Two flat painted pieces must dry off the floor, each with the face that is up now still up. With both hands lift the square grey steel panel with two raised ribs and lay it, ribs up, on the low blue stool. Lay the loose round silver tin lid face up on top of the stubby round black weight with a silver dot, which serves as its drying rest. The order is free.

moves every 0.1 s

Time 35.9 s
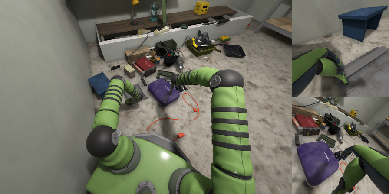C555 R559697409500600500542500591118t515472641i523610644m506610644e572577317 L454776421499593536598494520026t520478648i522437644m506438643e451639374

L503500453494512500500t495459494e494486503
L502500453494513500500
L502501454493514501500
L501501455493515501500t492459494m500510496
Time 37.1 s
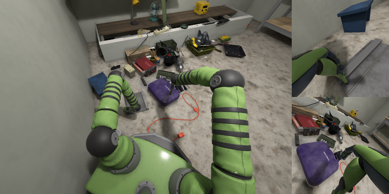C555 R559696410500600500542500591118t515472641i523610644m506610644e572576318 L454775391506597522599496491026t521478647i521435644m505439643e450630376

hold
hold
L501503487499504501500t485460494
L500503480499506501500
L499503469499508501500t484460493m501509496
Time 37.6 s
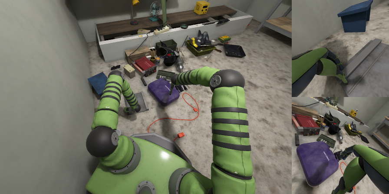C555 R559696410500600500542500591118t515472641i523610644m506610644e572576317 L454774389506597522599496489026t520478647i521435644m505439644e451630376

L498503462498510500500
L497502457498511500500e499507499
L496502455499512500500e498509499
L495502455499514500500t485460494e498513498
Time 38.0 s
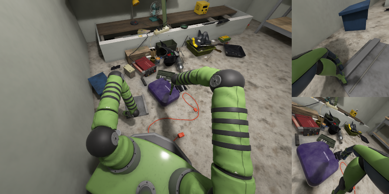C555 R559696410500600500542500591118t515472641i523610644m506610644e572576318 L453774378508597521598496480028t518478647i522434645m507438644e450630376

L493502456499515501500
L491503458499516501500t500458495m499512494
L490503462499517501500
L489503466499517501500
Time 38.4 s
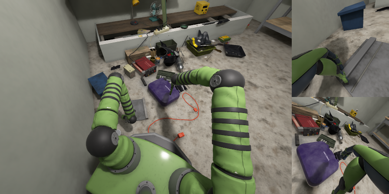C555 R559696410500600500542500591118t515472641i523610644m506610644e572576317 L451774366511598519594496466027t523478647i522434645m506440642e449633376

L489502473499517501500
L489502480499516501500t493458495m500509497
L489502485498516501500
L489502489498516501500
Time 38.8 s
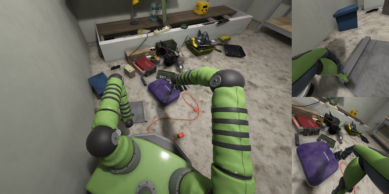C555 R559696410500600500542500591118t515472641i523610644m506610644e572576318 L448774361513598517587496452026t526478647i522433645m506442642e449635375

L489502491498516501500t489458494m500507497
L489503494498516501500t487458494m500506497
L490503497499516501500
L491502501498517501500t484458494
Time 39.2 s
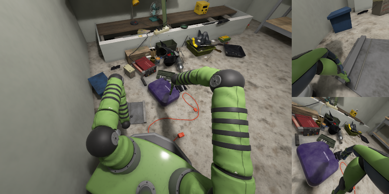C555 R559696410500600500542500591118t515472641i523610644m506610644e572576318 L445774360515598514580496440025t528479647i520433645m506443642e449636375

L491502504498517501500
L492502506498516501500t481458494m500504499
L493502507499515501500
L495503506t478457493m501502499
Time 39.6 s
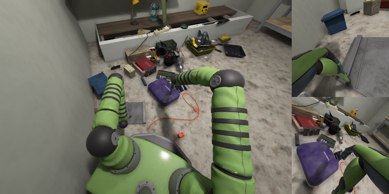C555 R559696410500600500542500591118t515472641i523610644m506610644e572576318 L443774361515598510572496430025t529479647i518434644m505444641e449635375

hold
L499503503t476457493
hold
Lt474457493
hold
L500503500
L502503495
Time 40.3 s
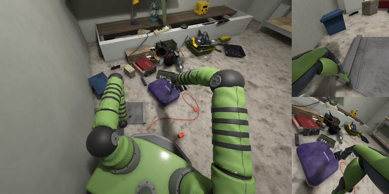C555 R560696410500600500542500591118t515472641i523610644m506610644e572577318 L443774361515598509571496430026t529479647i518434644m506443641e449634375

L503503489
L505503483
L506503479
L507503475
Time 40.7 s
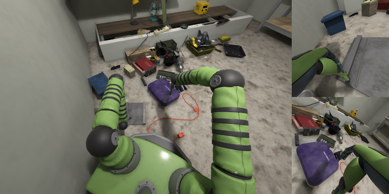C555 R559696410500600500542500591118t515472641i523610644m506610644e572576318 L444774358514598511571497429025t528475647i519430645m506439642e450636375

L507503478t474463494m500508498
hold
hold
L503504493
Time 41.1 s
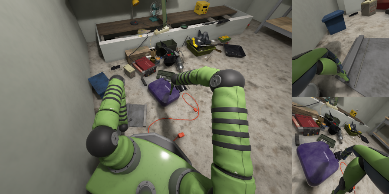C555 R560696410500600500542500591118t515472641i523610644m506610644e572576318 L445774354515598511570497429026t526474647i519429646m506438643e450638375

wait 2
Lt490481499i502519495m500505499
Lt500501500i500501500m500501500
Li500499500m500499500
Lt498503500i499500500m500499499
